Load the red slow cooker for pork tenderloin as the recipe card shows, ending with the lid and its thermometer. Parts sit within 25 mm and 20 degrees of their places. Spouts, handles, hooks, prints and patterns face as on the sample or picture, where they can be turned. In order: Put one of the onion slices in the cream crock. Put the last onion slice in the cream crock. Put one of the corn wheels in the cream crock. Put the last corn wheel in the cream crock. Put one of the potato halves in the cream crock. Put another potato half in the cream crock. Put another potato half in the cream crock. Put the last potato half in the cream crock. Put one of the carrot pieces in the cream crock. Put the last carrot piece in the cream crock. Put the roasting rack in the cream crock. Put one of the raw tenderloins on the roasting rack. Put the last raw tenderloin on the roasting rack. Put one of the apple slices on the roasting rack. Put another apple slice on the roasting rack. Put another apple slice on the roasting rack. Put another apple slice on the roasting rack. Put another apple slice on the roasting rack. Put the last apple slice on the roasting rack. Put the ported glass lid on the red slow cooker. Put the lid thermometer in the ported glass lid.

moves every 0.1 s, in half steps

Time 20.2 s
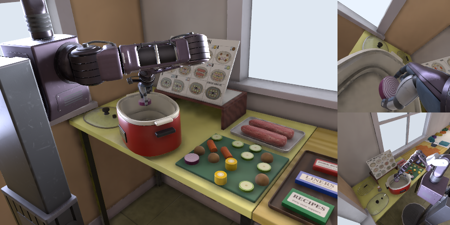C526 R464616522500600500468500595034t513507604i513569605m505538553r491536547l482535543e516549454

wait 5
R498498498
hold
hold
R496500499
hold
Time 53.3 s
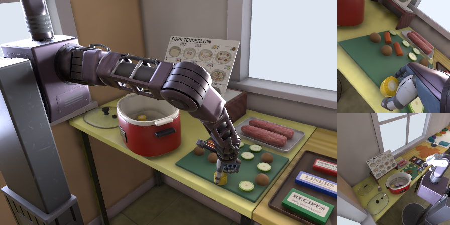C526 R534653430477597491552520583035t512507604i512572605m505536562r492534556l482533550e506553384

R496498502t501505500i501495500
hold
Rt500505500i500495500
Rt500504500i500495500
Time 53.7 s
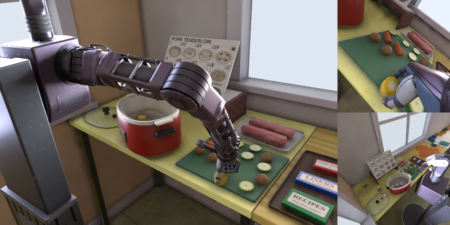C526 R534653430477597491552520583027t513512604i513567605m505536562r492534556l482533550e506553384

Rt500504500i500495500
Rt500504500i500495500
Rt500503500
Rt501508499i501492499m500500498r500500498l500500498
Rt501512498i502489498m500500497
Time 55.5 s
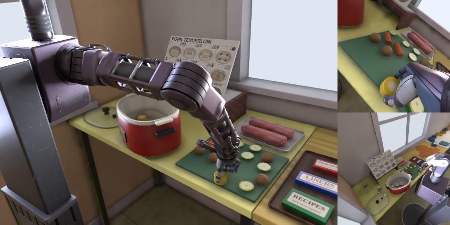C526 R534653431477597491552520583024t513514604i513564606m505537553r492534548l482534543e506553385

R500480514500496500500
R502462530500492500500r499501499l500501500
R508452562500482500500
R513454589498472500500
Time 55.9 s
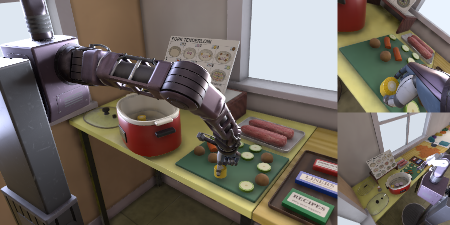C526 R535647436478597489547520586024t513514604i513564606m505537553r491535547l482534543e506552384

R520462612498464500500
R519470621500460500500e542516575
R511470622500458500500e541510584
R497462619500456500500
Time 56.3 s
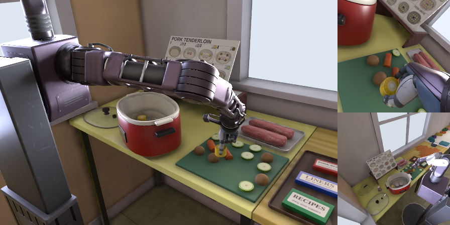C526 R538641458481597483523521595024t513514604i513564606m505537553r491535547l482535543e513555398

R475452608500454498500
R456440596502450500500
R437432578502450500500
R424426566500452500500
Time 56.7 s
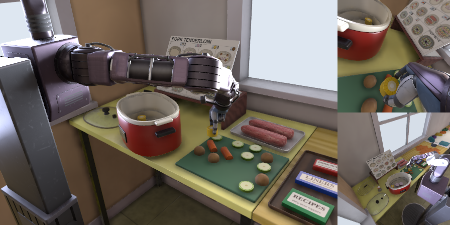C526 R532630477488597479492520598024t513514604i513564606m505537553r491535547l482535543e517554409

R414422551500456500500
R408422540500458500500
R405424532500460500500e506476517
R403426528500460500500e505476524
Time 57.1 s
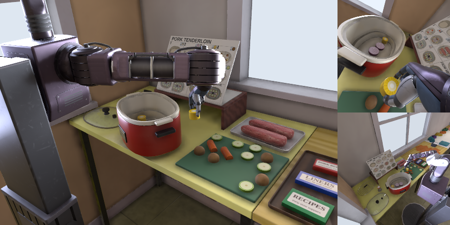C526 R515615485495597476464521591024t513514604i513564606m505537553r491535547l482535543e518551413

R399432527500456502500e504476536
R395442527498452502500
R397460527498446502500
R400480525500440500500
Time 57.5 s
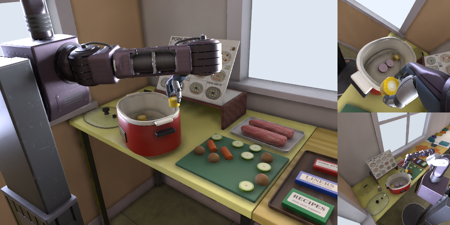C526 R495604491503597475437521575024t513514604i513564606m505537553r491535547l482535543e519546421

R416514521500438500500
R433544514500442502500
R451580510498442502500e497532569
R463602507500444500500e492542567
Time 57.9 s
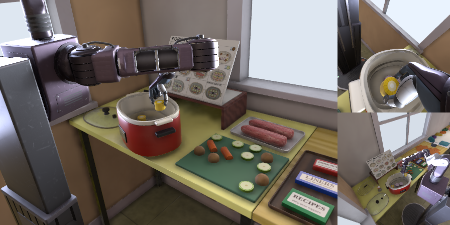C526 R482611494512597478412521544024t513514604i513564606m505537553r491535547l482535543e520549435

R470612506500452500500e489552560
R476606505500462500500e488552548
R484582502500476500500e490544530
R492552499e492528517
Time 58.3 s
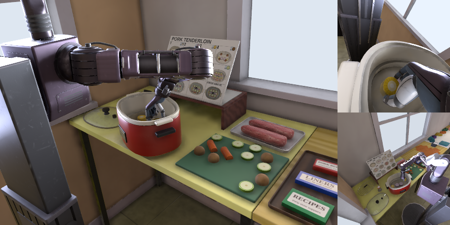C526 R478631495518597482404521518024t513514604i513564606m505537553r491535547l482535543e517559446

R496528499502498500500e497510506
R498514498e498506502
hold
R498500500500500500500
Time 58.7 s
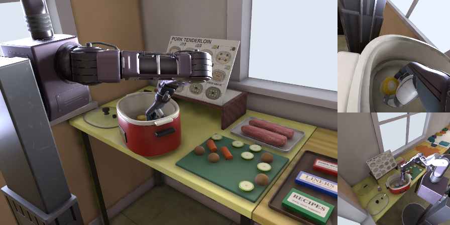C526 R478636495518597483404521517024t513514604i513564606m505537553r491535547l482535543e517561447

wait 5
R498498498
hold
hold
hold
R496516499
R496532499
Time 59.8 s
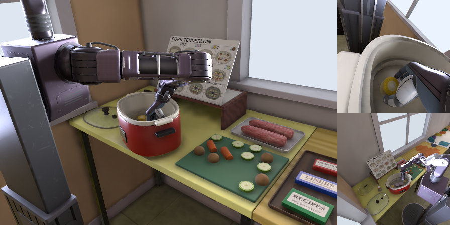C526 R478636495518597483404521517024t513514604i513564606m505537553r491535547l482535543e517561447

R498536498
R498530500
R498526500
R498524500t500509499i501490498r500501500
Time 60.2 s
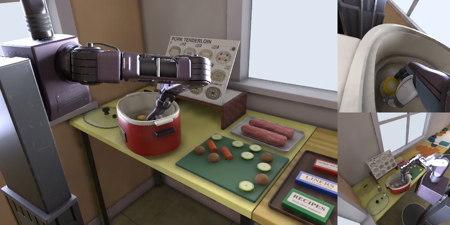C526 R478643495518597482404521517024t513514604i513564606m505537553r491535547l482535543e516565448

Rt500503500i500497500
R498506500t500499500i500501500r500499500
Rt500497500i500503500r500499500
Rt500495500i500505500
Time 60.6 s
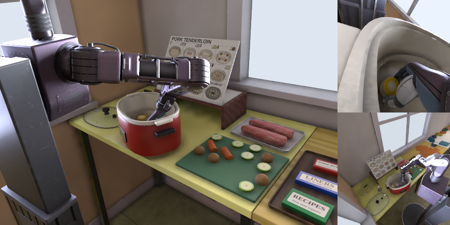C526 R478645495518597482404521517026t512512605i512565606m505537553r491535547l482535543e515566448

Rt500493500i500508500m500499504r500499502l500500501
Rt500496500i500505500m500500505r500499505l500498505
Rm500500505
Rm500500505l500499502
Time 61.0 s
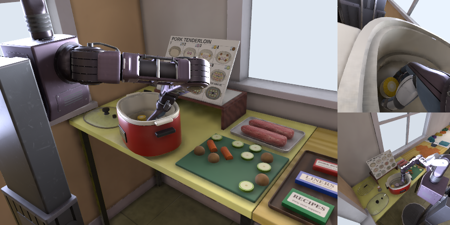C526 R478645495518597483404521517035t512507605i512572606m505537558r491534552l482533547e515566448

Rm500500504r500500502l501500501
Rm500500503r500500502l501500501
hold
Rm500500501r500500502l500500501
Rl500500501
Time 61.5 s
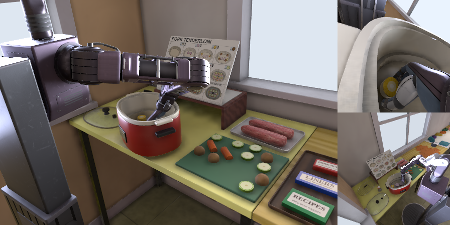C526 R478645495518597483404521517035t512507605i512572606m505537562r492534555l482533549e515566448

R498488498l500500501
R498472500
R500448500
R504426500e511456489
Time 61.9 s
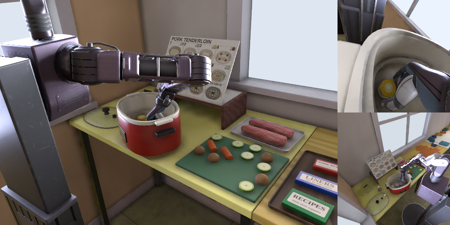C526 R478638495518597483404521517035t512507605i512572606m505537562r491534555l482533550e516564447

R512408499
R520398499
R534398500
R548404498500502500500
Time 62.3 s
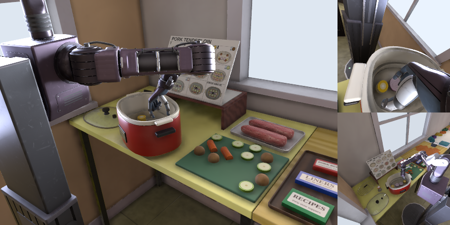C526 R484619495518597483404521517035t512507605i512572606m505537562r491534555l482533550e518554442

R564418494502504500500t500499500i500501500e509460461
R579436488504510501500
R594460478508516503500
R602488465512524502500
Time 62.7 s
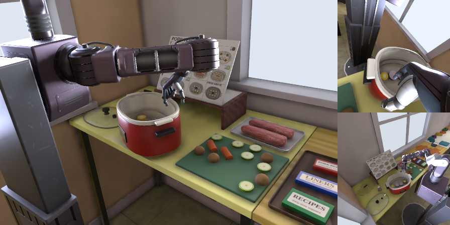C526 R500608492515598486405518526036t512506605i512573606m505537562r491534555l482533550e520548432

R603516453516528502500
R600534447518532500500e495504416
R591548442522536499500
R583560437524540497500
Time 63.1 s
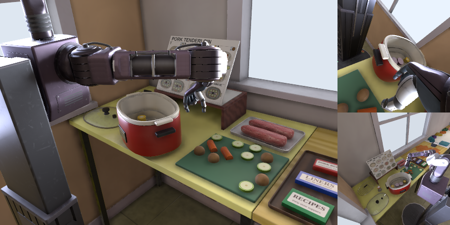C526 R520615482512599496413512549036t512506605i512573606m505537562r491534555l482533550e519550416

R568574431526544495500
R550582429529548492500
R536588431529548492500
R522590437527544491500
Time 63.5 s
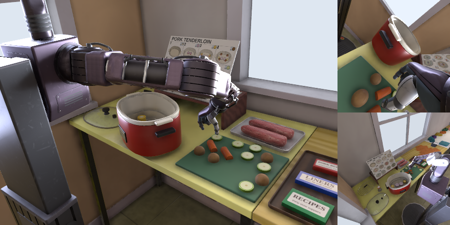C526 R530631468517598511433503574036t512506605i512573606m505537562r491534555l482533550e514554399

R516580450519534490500
R508560469511522493500
R504538485505512495500
R500522496
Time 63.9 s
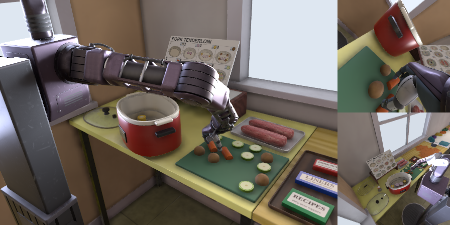C526 R532643462523596515445500583036t512506605i512573606m505537562r491534555l482533550e512556395

R498510500
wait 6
R498498502
hold
hold
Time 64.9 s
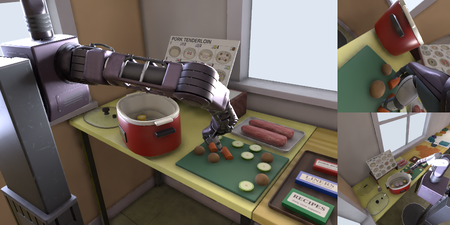C526 R532643462523596515445500583036t512506605i512573606m505537562r491534555l482533550e512556396

R496518502
R496536502
R498546502
R500542502t500502500i500498500
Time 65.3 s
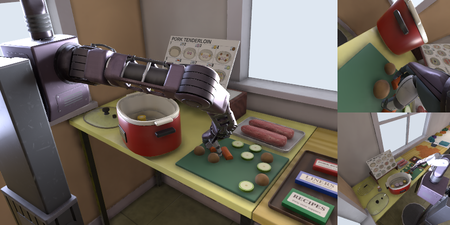C526 R532649463523596515445500583036t512506605i512573606m505537562r491534555l482533550e513559399

R498536502t501505500i501497500
R496530500t500502500i500498500
R498518500t500504500i500497500
Rt500499500i500500499
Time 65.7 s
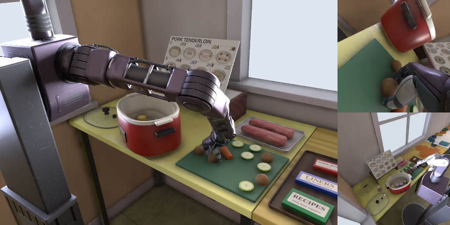C526 R532655463523596515445500583032t513509605i513570606m505537562r491534555l482533550e514563401

hold
Rt500504500i500495500
hold
Ri500495500
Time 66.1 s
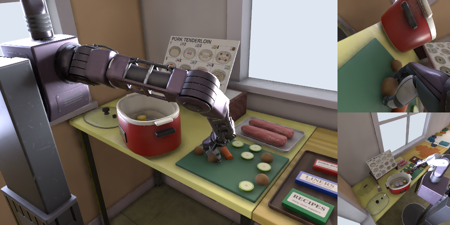C526 R532655463523596515445500583028t512511605i512567605m505537562r491534555l482533550e514563401

Rt501500500i500495500
Rt501503500
Rt501509499i501492499m500500498r500500498l500500499
Rt501514498i502489498m500500497l501500498
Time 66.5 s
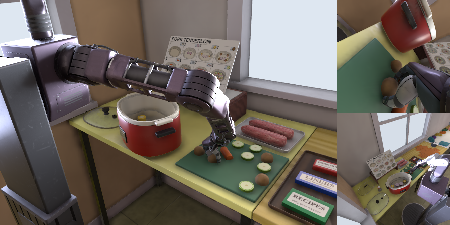C526 R532655463523596515445500583026t513512605i513565605m505537561r492534554l482533549e514563401

Rr500500497
Rt500514498i501488498m500500497l501501498
Rt500509499i500491499r500500498l501500498
Rt500506500i500494500m500500497r500500498l500500498
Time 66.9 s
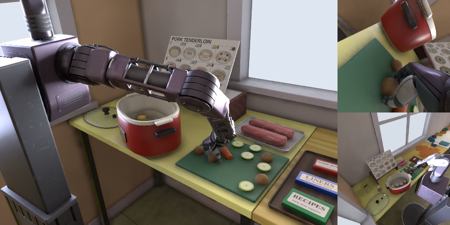C526 R532655463523596515445500583026t512512604i512565605m505537558r492534552l483533546e514563401

Rr500500498l500500498
Rm500500498r500501498l500501499
Ri501494499r500501499
R500500502
hold
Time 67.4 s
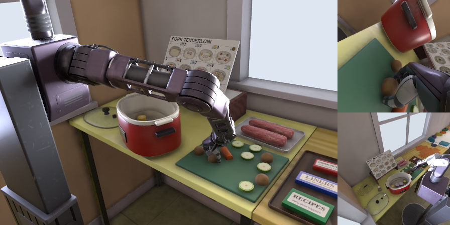C526 R532655463523596515445500583026t512512605i513565605m505537556r492534550l482534545e514563401

hold
R497480508m500500501r500501500
R494458517
R489434538
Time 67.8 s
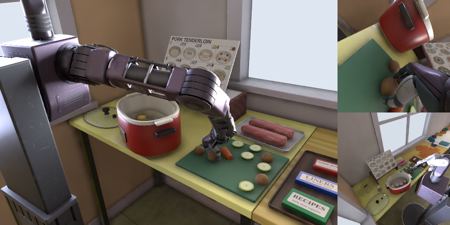C526 R532652464523596515445500583026t512512605i513565605m505537556r492535550l482534545e514561401

R485422558t501507499
R481416575
R480418583
R479422587
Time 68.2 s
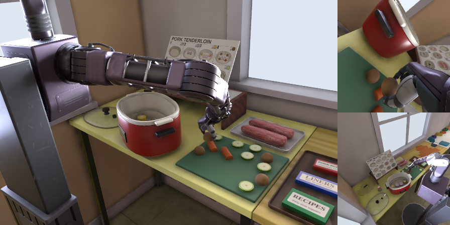C526 R529637477523596515445500583026t513512605i513565605m505537556r492535550l482534545e515556402

R477426590500502500500
R471426588
R463428587
R452432581500502500500
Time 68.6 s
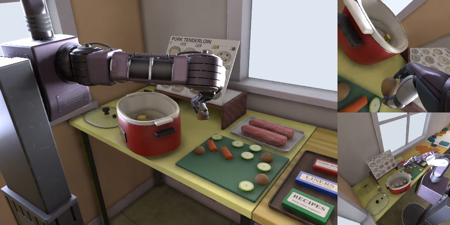C526 R524622494523596515445500584026t513512605i513565605m505537556r492535550l482534545e517553410

R439436576
R421444562500504500500
R406454550502506500500
R394468538502506500500
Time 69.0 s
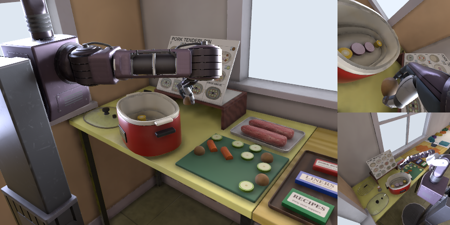C526 R510611507524596514447501585026t513512605i513565605m505537556r492535550l482534545e519550419

R389486532500506502500t500507499i500493499
R392506536500508502500t501509499i501491499m500500499r500500499
R399524547500508502500t501510499i501490499m500500498r500501498l500501499
R411542560500508500500t501509499i501491499
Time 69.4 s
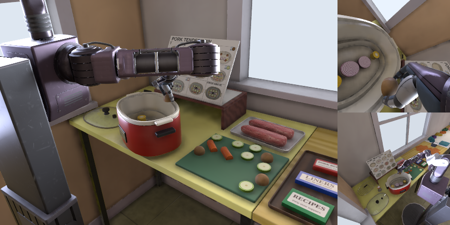C526 R489612514524596514451500587026t513512604i513565605m505537556r492535549l482534545e520552431

R424556568500506500500t500506499i500494499
R434566569500506500500t500507499r500499500e476552598
R442570568502506500500t500508499i500492499e469554591
R449576563t500510499i501491499
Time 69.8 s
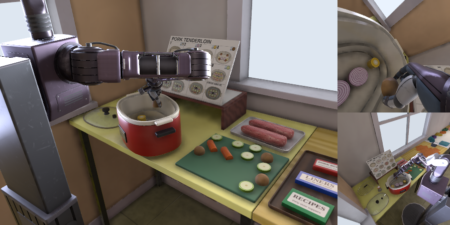C526 R476624527525596512454500589026t513512604i512565605m505537555r492535549l482535544e515562451

R458578554500504500500t500511499i501490499m500501499r499501499l500500499
R472564534t501512499i502488499
R486546516t501513498i502487498m500501499
R495526505502500500500m500500499
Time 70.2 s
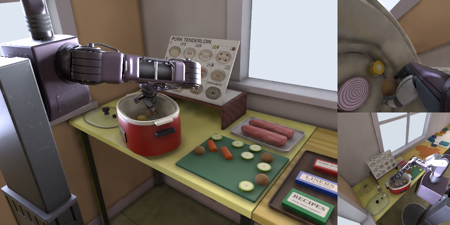C526 R470636535525596512456501590026t513513604i513565606m505538554r491536548l482535543e509571460

R496514502t500509499i500491499r500500499
Rt501506499i500494499m500500501r501500500
Rr500500501l500500501
R498500500m500499502r500499502
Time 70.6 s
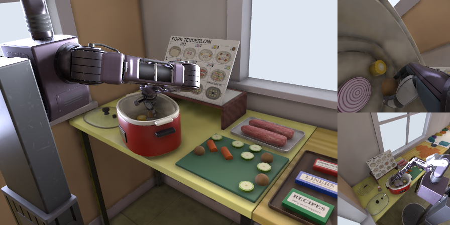C526 R470638536525596512456500590027t513512604i513565605m505538554r492536548l482535543e509573461

Rm500499502l501499502
hold
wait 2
R498500496
hold
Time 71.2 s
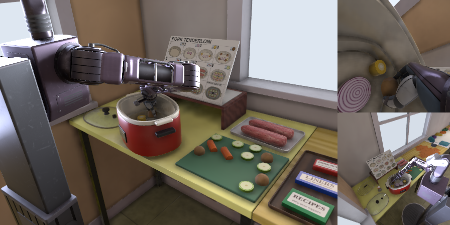C526 R470638536525596512456500590026t513512604i513565605m505537556r492535550l482534545e509573460

hold
Rt499506500
hold
hold
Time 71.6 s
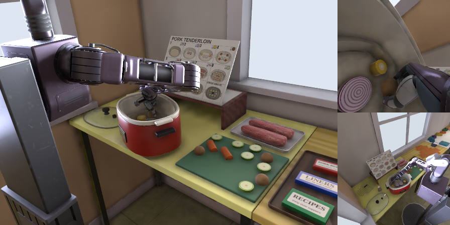C526 R470638535525596512456500590026t512512605i513565605m505537556r492535550l482534545e509573460

R496514500
R496528500
R498534498
R498530498
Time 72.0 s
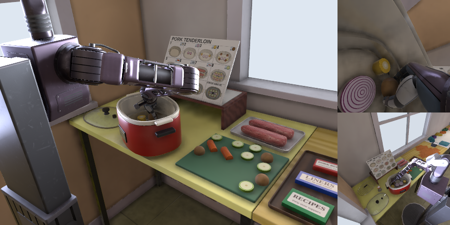C526 R470643535525596512456500590026t512512605i513565605m505537556r492535550l482534545e508576460

R498526498
R496522500t501505500i500496500
R498514500t500502500i500499500
Rt500499500i500501500
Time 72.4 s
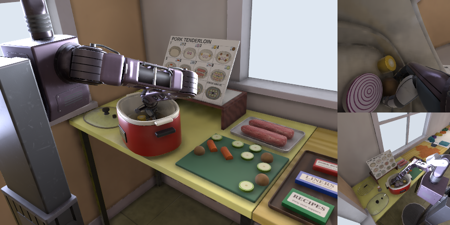C526 R470647535525596512456500590027t512512605i513566605m505537556r492535550l482534545e507579460

Rt500496500i500503500
Rt500495500i500505500
Rt500494500i500507500m500500503r500500502l500500501
Rt500497500i500505500m500500505r500500503l500499503
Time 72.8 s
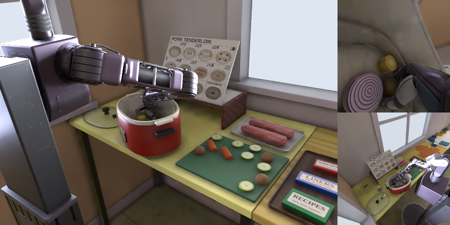C526 R470648535525596512456500590034t512507605i513571605m505537556r492535550l482534545e507579460

Rm500500505r500500503l500499503
Rt501500500r500500503l500499503
Rm500500502
hold
Rr500500501l500500501
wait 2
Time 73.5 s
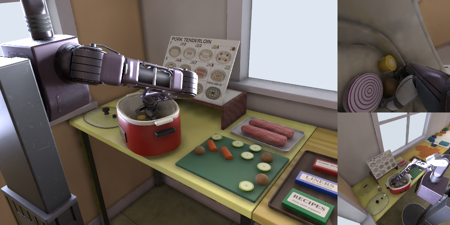C526 R470647535525596512456500590037t513506605i513573605m505537562r492535554l482533550e507579460

R500478496r500499501
R505452491
R515426478e530446478
R526414463
